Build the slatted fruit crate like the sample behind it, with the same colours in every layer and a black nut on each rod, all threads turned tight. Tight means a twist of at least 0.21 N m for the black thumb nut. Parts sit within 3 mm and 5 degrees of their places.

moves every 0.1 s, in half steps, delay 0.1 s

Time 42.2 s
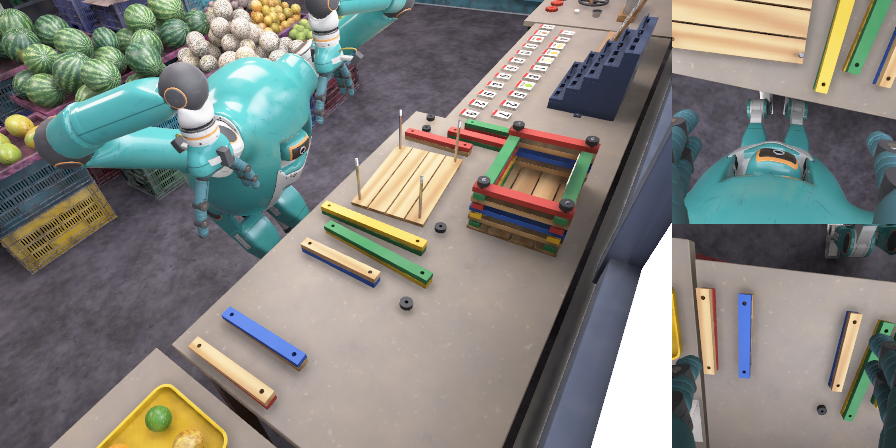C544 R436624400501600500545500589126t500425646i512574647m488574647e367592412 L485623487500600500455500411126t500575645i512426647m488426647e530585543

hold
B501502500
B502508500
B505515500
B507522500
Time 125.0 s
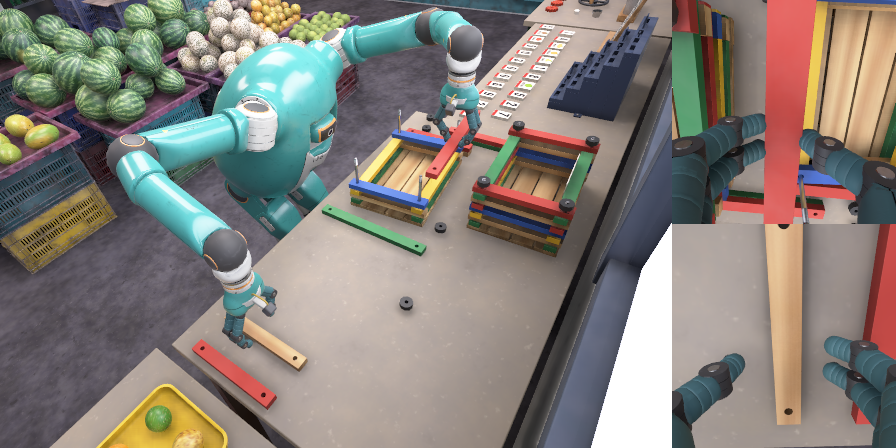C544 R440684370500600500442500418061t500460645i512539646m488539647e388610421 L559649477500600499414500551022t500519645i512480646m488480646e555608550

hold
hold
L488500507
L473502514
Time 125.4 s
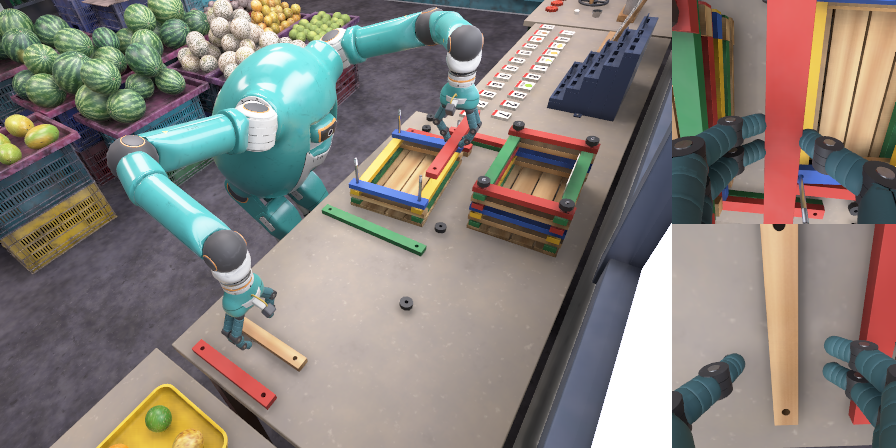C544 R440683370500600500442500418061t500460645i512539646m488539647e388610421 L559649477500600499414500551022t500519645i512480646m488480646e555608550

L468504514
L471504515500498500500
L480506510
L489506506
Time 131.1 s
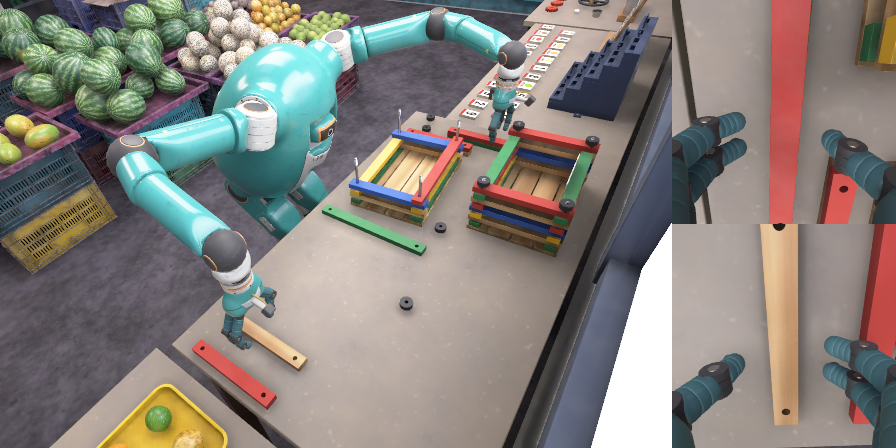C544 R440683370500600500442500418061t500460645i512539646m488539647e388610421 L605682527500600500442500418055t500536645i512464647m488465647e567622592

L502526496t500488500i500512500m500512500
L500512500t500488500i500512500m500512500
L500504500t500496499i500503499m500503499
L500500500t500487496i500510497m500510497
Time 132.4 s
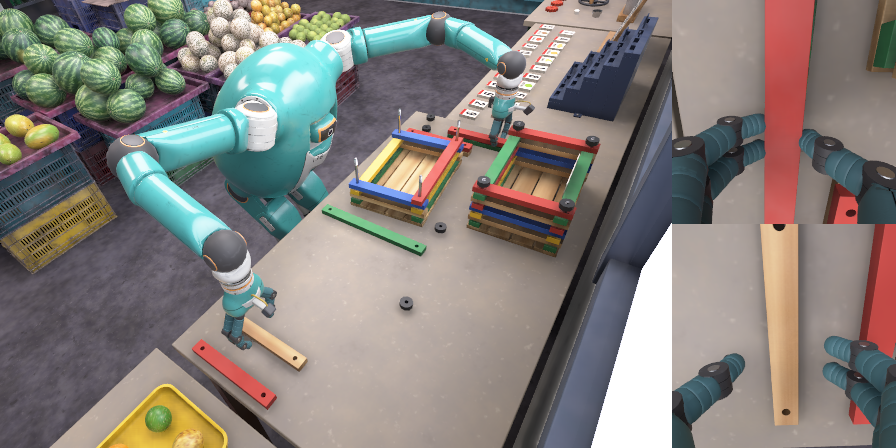C544 R440683370500600500442500418061t500460645i512539646m488539647e388610421 L605686527500600500443500418022t500519644i512480646m488480646e568625591

L496422498500504500500
L492400496500506500500t500479491i500518494m500518494
L486390495500506500500
L481390492500508500500
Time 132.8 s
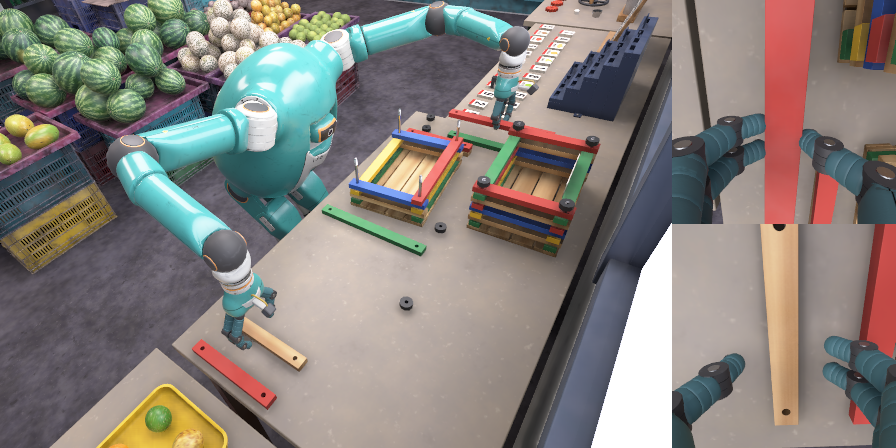C544 R440683370500600500442500418061t500460645i512539646m488539647e388610421 L603668526500600500441500420022t500519644i512480646m488480646e567617591

L474394489500514500500
L462400486500520500500t500480492i500517494m500517494
L439420479501530502500
L418440472501540502500i500516494e488466494
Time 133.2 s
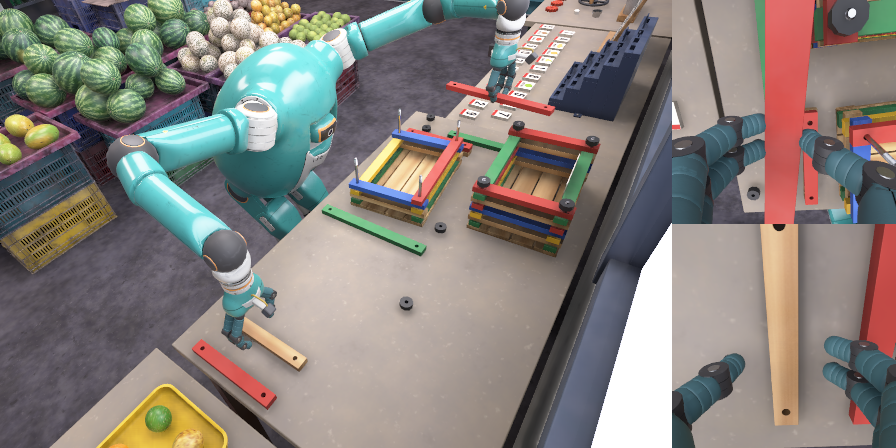C544 R440683370500600500442500418061t500460645i512539646m488539647e388610421 L594644523500600500428500430022t500519645i512480646m488480646e564606589

L407468468500548500500t500481492m500516494e492476496
L403488469500550500500e496490498
L400502468501550502500e498496491
L399508467501550502500e498496484
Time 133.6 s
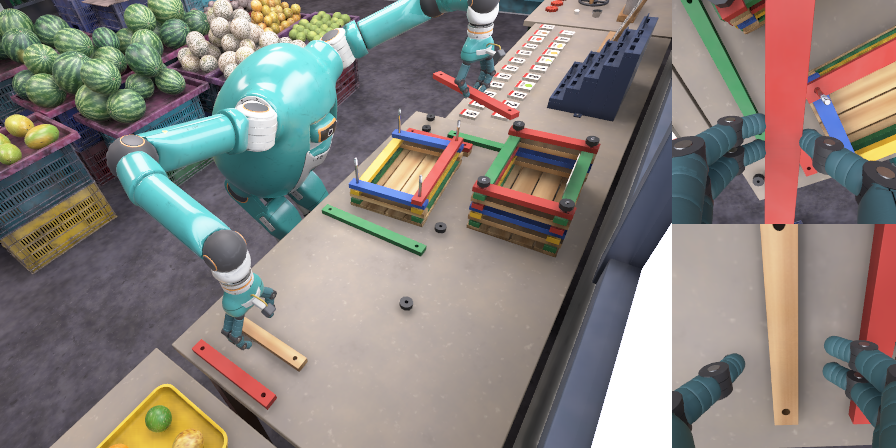C544 R440683370500600500442500418061t500460645i512539646m488539647e388610421 L575640517501600500410501457022t500520645i512480646m488480646e563602588

L399512467500550503500
L399516467500552503500
L400516468498552501500
L399518467498550501500
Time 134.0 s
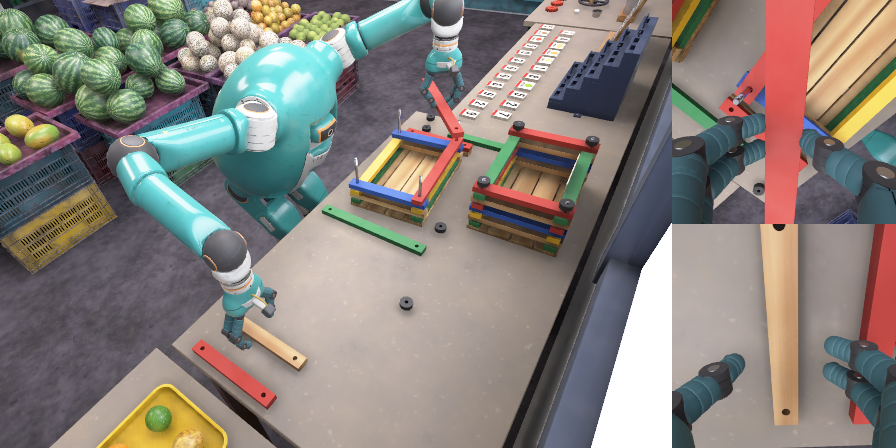C544 R440683370500600500442500418061t500460645i512539646m488539647e388610421 L553643510501600500400501495022t500520645i512480646m488480646e562602583

L399516467501550502500
L400516468501550502500e490496445
L407516471498546501500
L419514474498540501500
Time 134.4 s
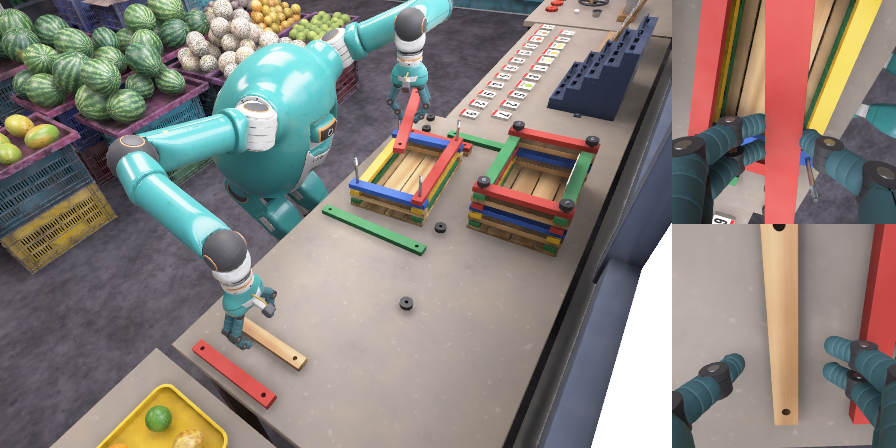C544 R440683370500600500442500418061t500460645i512539646m488539647e388610421 L531646503501600500405501533022t500520645i512480646m488480646e561602572

L441510479501530502500
L463506488501520502500
L484502495
L496500501498502501500
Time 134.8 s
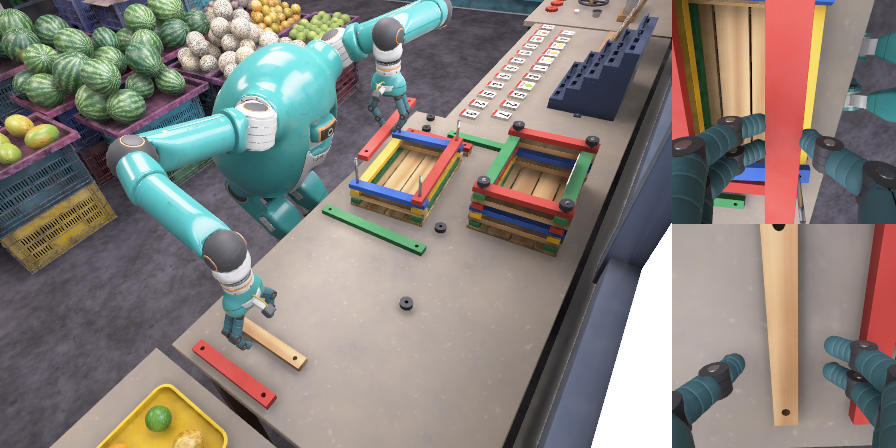C544 R440684370500600500442500418061t500460645i512539646m488539647e388610421 L520648499500600500414500551022t500520645i512480646m488480646e559603562

hold
hold
hold
L490500507
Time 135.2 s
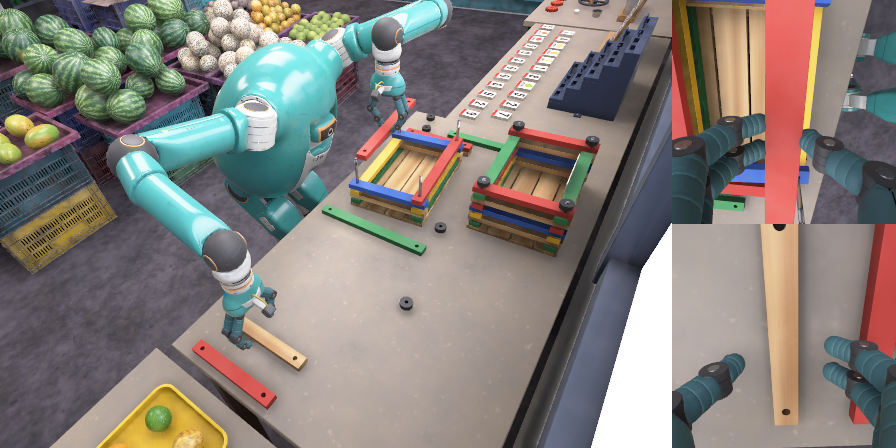C544 R440683370500600500442500418061t500460645i512539646m488539647e388610421 L520648500500600500414500551022t500520645i512480646m488480646e559603562

L478502514502500499500
L473504518
L475506517
L484508512
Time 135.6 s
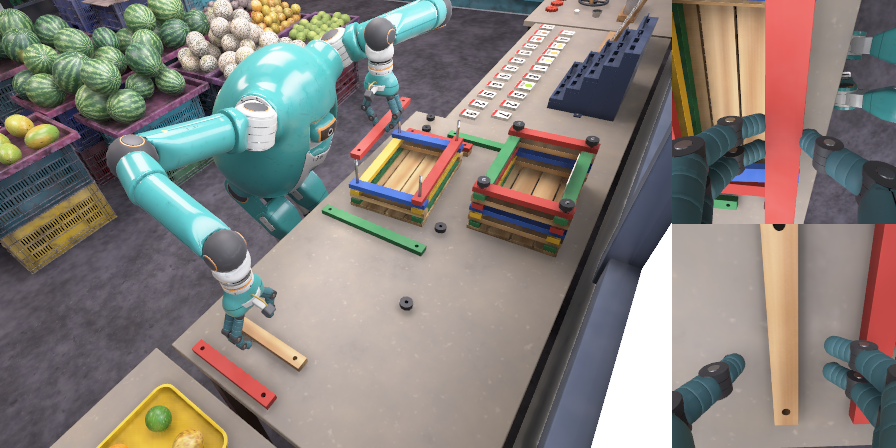C544 R440683370500600500442500418061t500460645i512539646m488539647e388610421 L515649503501600500414500551022t500520645i512480646m488480646e558602562

L492508506
L497510502
L498512501
L500516500
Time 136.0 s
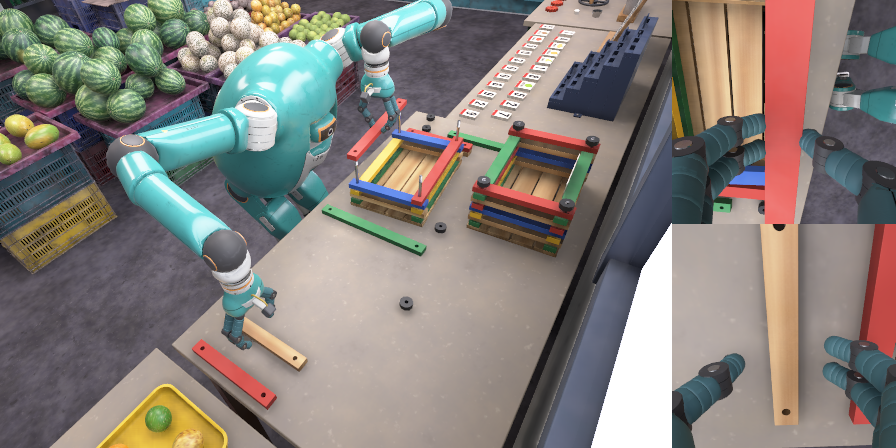C544 R440683370500600500442500418061t500460645i512539646m488539647e388610421 L513651504501600500414500551022t500520645i512480646m488480646e559603562

L500518500
L500522500e500502500
L500524500e503508500
L501522502e504514499
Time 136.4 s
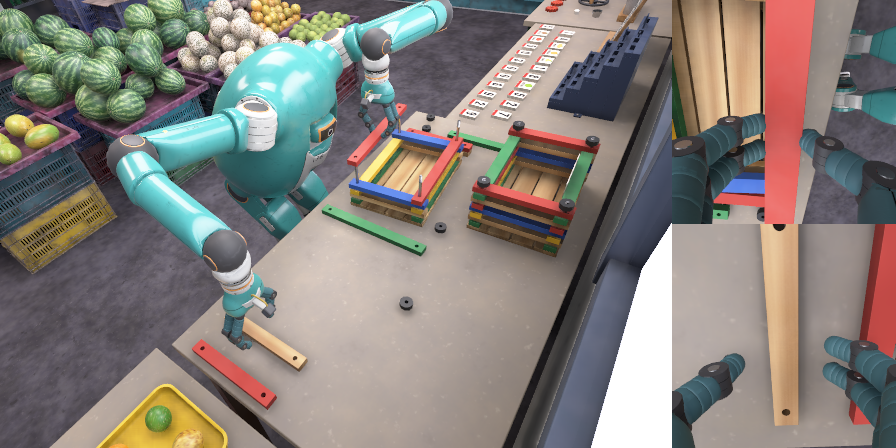C544 R440684370500600500442500418061t500460645i512539646m488539647e388610421 L513656504501600501414500551022t500520645i512480646m488480646e559604562

L500520500e503512498
L500512500e502506499
Le499500498
hold
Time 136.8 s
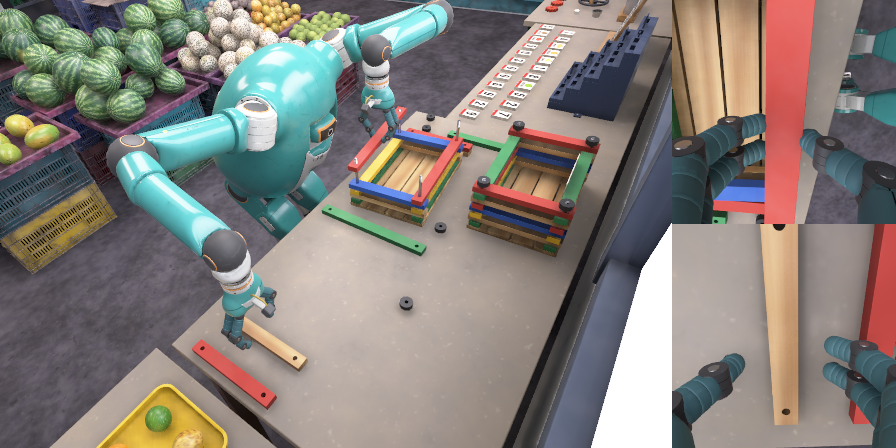C544 R440683370500600500442500418061t500460645i512539646m488539647e388610421 L514659504501600501414500551022t500520645i512480646m488481646e560606562

hold
L503492500
L506488501
L504490502
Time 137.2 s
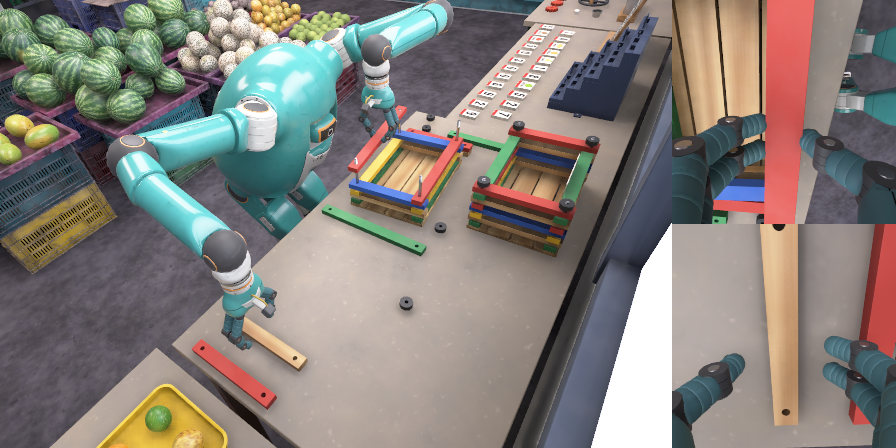C544 R440683370500600500442500418061t500460645i512539646m488539647e388610421 L514658504500600501414500551022t500520645i512480646m488481646e560606562

L501498502
L501506502
L500510500
L500506500
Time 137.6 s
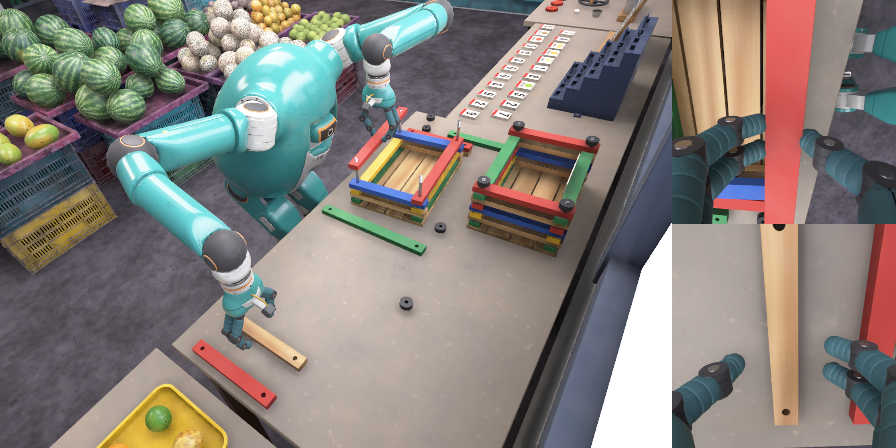C544 R440683370500600500442500418061t500460645i512539646m488539647e388610421 L514659504500600501414500551022t500520645i512480646m488481646e560606563

L500502500
hold
hold
L499520498499500498500
L499540498498500497500
